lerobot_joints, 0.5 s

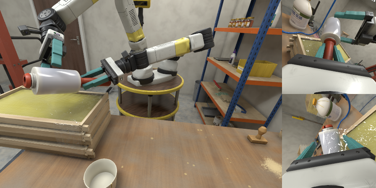R joints 79 10 -9 106 71 57 124, 312 -698 1134, 79 -26 -56, -62 -37 -69, 110. L joints -24 73 67 96 18 -18 123, 306 -599 1081, -6 -97 -24, -89 -6 44, 32. Camera 803 -716 1276, -70 55 -46, 61 79 3
{"right_j1.pos": 78.8, "right_j2.pos": 10.4, "right_j3.pos": -9.2, "right_j4.pos": 105.7, "right_j5.pos": 70.7, "right_j6.pos": 56.6, "right_j7.pos": 124.1, "right_grip.pos": 100, "left_j1.pos": -24.3, "left_j2.pos": 73.3, "left_j3.pos": 67.3, "left_j4.pos": 95.7, "left_j5.pos": 18.3, "left_j6.pos": -18.1, "left_j7.pos": 122.9, "left_grip.pos": 29}

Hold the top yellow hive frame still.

{"right_j1.pos": 85.0, "right_j2.pos": 6.7, "right_j3.pos": -15.4, "right_j4.pos": 107.5, "right_j5.pos": 66.4, "right_j6.pos": 63.4, "right_j7.pos": 113.2, "right_grip.pos": 100, "left_j1.pos": -23.8, "left_j2.pos": 74.3, "left_j3.pos": 68.2, "left_j4.pos": 95.8, "left_j5.pos": 17.0, "left_j6.pos": -18.6, "left_j7.pos": 122.7, "left_grip.pos": 0}
